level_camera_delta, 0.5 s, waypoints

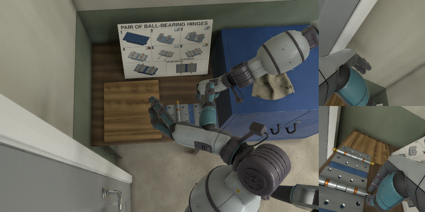R 208 1310 428, -4 99 -12, -99 -3 14, 0, tips 21 46 153, 25 71 155, 9 56 79. L 54 678 228, -18 37 91, 96 -14 24, 119, tips 21 14 152, 30 -130 154, 6 -130 154. Base. Camera 1385, 0 96 29, 100 0 0

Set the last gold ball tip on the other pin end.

R500500496500500500500t506522492i503479492m500500500 L499500500500500499500t500500500m500500500 B500500500
